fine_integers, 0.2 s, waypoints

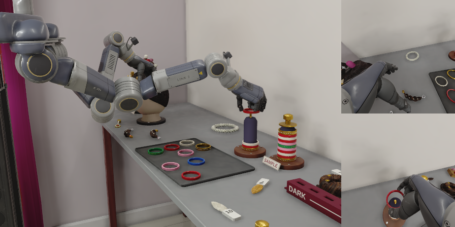R 780 -129 929, 25 48 -84, 89 -45 0, 37, tips 16 9 125, 15 79 126, 6 43 69, -10 41 61, -22 41 55. L 474 221 982, 16 -30 -94, -88 -48 0, 96, tips 15 12 123, 21 -106 124, 4 -106 125, -13 -107 122, -28 -104 102. Base. Camera 228 -1309 1209, 21 95 -22, 98 -22 -3
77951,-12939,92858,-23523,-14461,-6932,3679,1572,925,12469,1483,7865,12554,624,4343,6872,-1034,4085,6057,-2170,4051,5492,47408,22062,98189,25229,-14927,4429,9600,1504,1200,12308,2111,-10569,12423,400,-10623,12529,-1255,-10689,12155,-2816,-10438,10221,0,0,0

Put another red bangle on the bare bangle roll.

77898,-12920,92121,-23522,-14452,-6938,2199,1604,1385,12463,1517,7416,12529,622,4342,6944,-1006,4064,6075,-2130,4047,5480,47396,22064,98192,25229,-14928,4426,9600,1503,1200,12308,2111,-10569,12423,400,-10622,12529,-1256,-10689,12155,-2816,-10438,10221,4,-18,2
